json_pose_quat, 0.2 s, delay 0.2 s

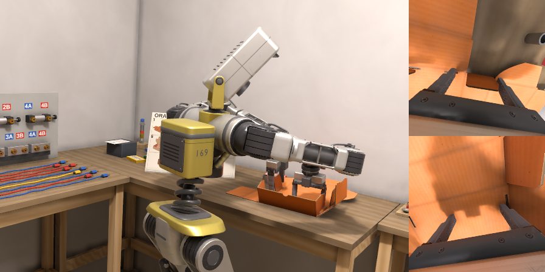R 466 -89 16, 10 3 -99, 33 -94 0, 100. L 473 89 41, 18 6 -98, 92 33 19, 92. Base. Camera -888 -1147 538, 60 78 -17, 80 -60 7
{"right": {"position": [0.466, -0.089, 0.016], "rotation": [0.009, -0.984, -0.168, -0.051], "gripper": 0.100}, "left": {"position": [0.473, 0.089, 0.041], "rotation": [0.056, 0.572, 0.814, 0.078], "gripper": 0.092}, "base": [0.000, 0.000, 0.000]}

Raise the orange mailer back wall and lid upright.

{"right": {"position": [0.467, -0.090, -0.002], "rotation": [0.008, -0.984, -0.168, -0.050]}, "left": {"position": [0.445, 0.078, 0.074], "rotation": [0.010, 0.575, 0.818, 0.012], "gripper": 0.090}}
